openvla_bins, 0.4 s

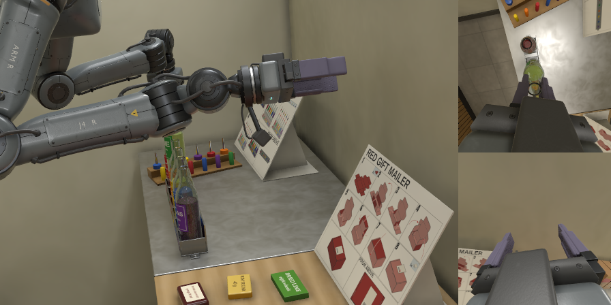R 172 -127 1091, 99 -12 -1, -3 -16 -99, 94. L -171 -127 1943, 11 87 48, 98 -2 -20, 25. Base. Camera 788, -9 -94 -32

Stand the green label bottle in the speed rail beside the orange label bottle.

128 128 128 128 128 128 255 124 132 129 128 128 128 0 128 128 128
